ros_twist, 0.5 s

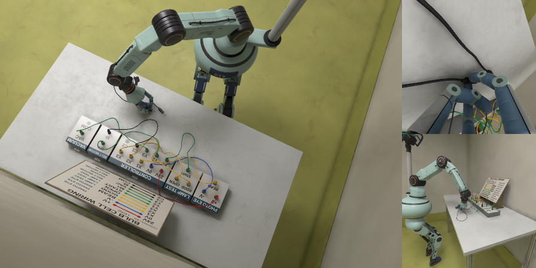R 293 -354 10, 20 53 -83, 33 76 56, 18, tips 0 28 103, 11 3 143, -11 4 143. Base. Camera 889 -211 1531, -31 8 -95, -9 99 11

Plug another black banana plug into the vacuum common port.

twist: {linear: {x: 0.000, y: 0.001, z: 0.031}, angular: {x: 0.00, y: 0.00, z: 0.00}}
gripper: {position: 0.002}
thumb: {thumb_x: 0.000, thumb_y: -0.002, thumb_z: -0.006}
index: {index_x: 0.000, index_y: 0.000, index_z: 0.000}
middle: {middle_x: 0.001, middle_y: 0.003, middle_z: 0.001}
cmd_vel: {linear: {x: 0.000, y: 0.000}, angular: {z: 0.000}}
